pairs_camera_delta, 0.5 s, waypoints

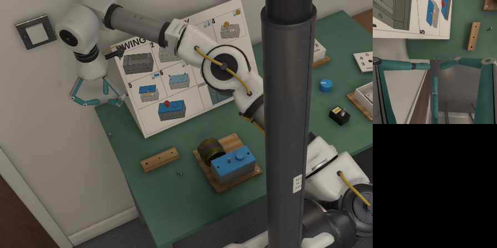R -226 -57 1210, 8 56 82, -6 83 -56, 27, tips 0 -19 168, 17 10 168, -18 10 168. Base. Camera 1055, -7 -61 -79

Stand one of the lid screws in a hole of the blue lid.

position x=-15 y=+33 z=+58 rotation rx=+0.6 ry=-0.5 rz=-0.5 grip=-14 thumb thumb_x=+0 thumb_y=+5 thumb_z=-1 index index_x=-4 index_y=-3 index_z=-1 middle middle_x=+5 middle_y=-3 middle_z=-1 | base forward=+0 left=+0 turn_left=+0.0
